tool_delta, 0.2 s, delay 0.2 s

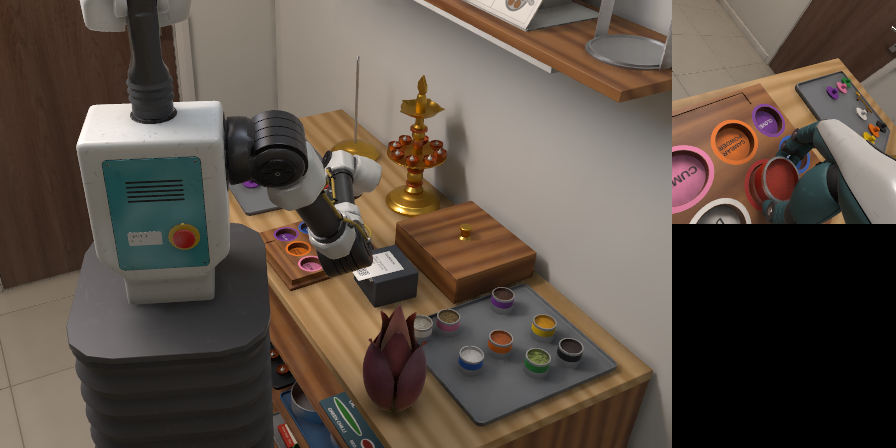R -14 1077 1577, 0 100 0, -77 0 64, 43, tips 15 17 125, 23 75 125, 5 74 125, -10 43 55, -22 42 51. Base. Camera 1924, 1 56 83, 100 -2 0

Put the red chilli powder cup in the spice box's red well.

R500500510500500500485t501523495i499489498m500489497r500500500l500500500
